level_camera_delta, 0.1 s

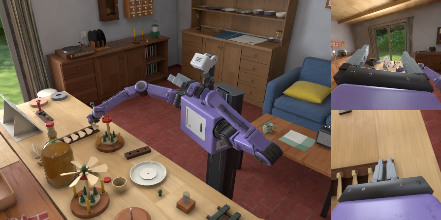R -569 1050 1806, -49 70 51, 72 0 69, 11. L 42 484 1246, -81 -34 47, 40 27 88, 94. Base. Camera 1852, 0 47 88, 100 1 0

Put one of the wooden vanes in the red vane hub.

R512450478500495500496 L501500500 B500500500
